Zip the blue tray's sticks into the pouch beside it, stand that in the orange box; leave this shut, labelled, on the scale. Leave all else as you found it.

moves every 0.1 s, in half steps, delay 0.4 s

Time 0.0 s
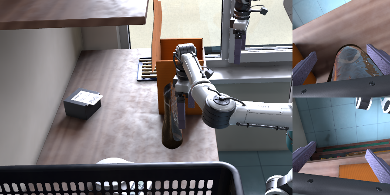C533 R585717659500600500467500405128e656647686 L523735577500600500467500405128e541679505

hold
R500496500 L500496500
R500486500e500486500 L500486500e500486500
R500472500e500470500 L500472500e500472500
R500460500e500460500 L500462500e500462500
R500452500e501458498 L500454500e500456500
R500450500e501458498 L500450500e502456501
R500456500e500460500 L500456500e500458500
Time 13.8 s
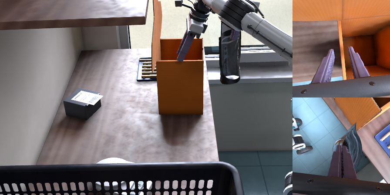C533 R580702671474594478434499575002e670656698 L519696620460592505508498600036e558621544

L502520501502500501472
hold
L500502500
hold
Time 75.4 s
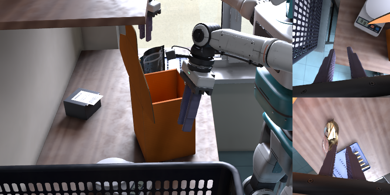C533 R484690663490599507426488566023e556646685 L515681490475596485475509596030e583614447

R570518561461532526500e640560528
R563540556466530520500e625560512
R544560552474528516500
R520584547482528511500
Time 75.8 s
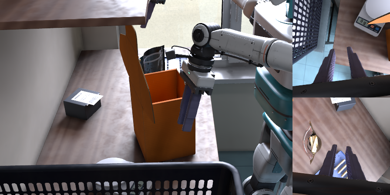C533 R483682677458590492443480580023e574651694 L514681491475596485475509596030e583614447

R504604542489526509500e559528491
R493614540494524508500e539524491
R487616538496524509500e522516494
R485620538497526508500e510508497
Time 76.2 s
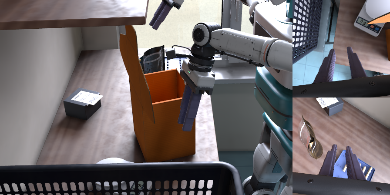C533 R495696691440579484468495595023e606665697 L515681491475596485475509596030e584614447

R486620539495526506500e494502501
R486616537495524506500e480500503
R487606535498522506500e468490506
R490576527499516504500e463482507
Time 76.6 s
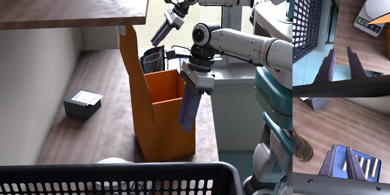C533 R493718698434575491484497599023e612669696 L515681491475596485475509596030e583614447

R494548518500510503500e468478506
R496522509e479484505
hold
hold
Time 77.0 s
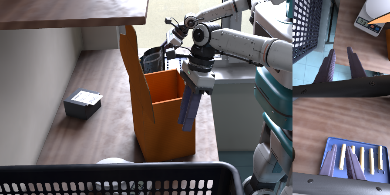C533 R490744706430571502503500600023e606667697 L514681491475596485475509596030e583614447

hold
R502518501e487492501
R503534502498498499500e473480503
R502540501e463480503
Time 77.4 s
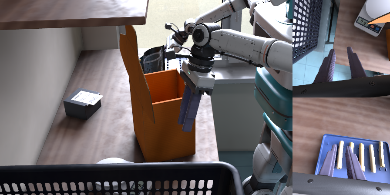C533 R489747707429570503505500600023e604665697 L515681490475596485475509596030e584614447

R502540501e467490501
R502528501e473494500
R500518503502500501489
hold
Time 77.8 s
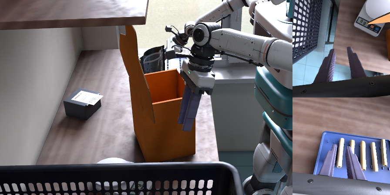C533 R490752708429571502504501600023e601663698 L515681491475596485475509596030e583613447

R500502500
hold
hold
hold
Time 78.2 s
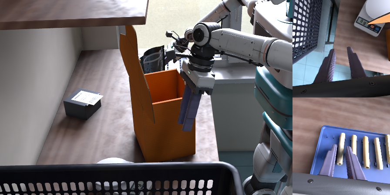C533 R490758708429570503504500600023e595662698 L515681491475596485475509596030e583613447

R500496500
R498474499498500499500e510488503
R494450495498498496500e518482503
R480438483494488481500
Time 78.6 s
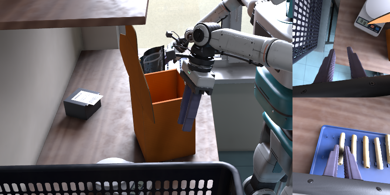C533 R490758708429570503504500600013e595662698 L515681490475596485475509596030e583613447

R462434470486478468500
R447432457484470461500
R446432451484466461500
R449422451487462471500
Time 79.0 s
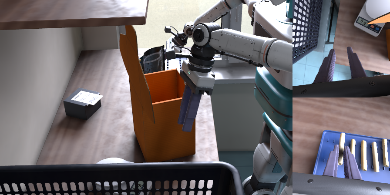C533 R489750707432573501502501600013e597660698 L515681490475596485475509596030e583614447

R453412456491460481500
R458402462496458495500
R462394467500458507500
R470390470503460520500e473470486
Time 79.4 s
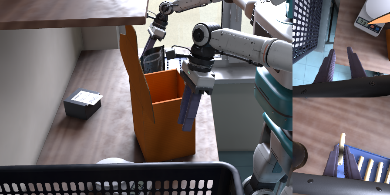C533 R478735698456587478481515597013e581658696 L514681491475596484475509596030e584614447

R478388469507460525500
R492400467511464518500
R508420461516468509500
R526440454522474496500
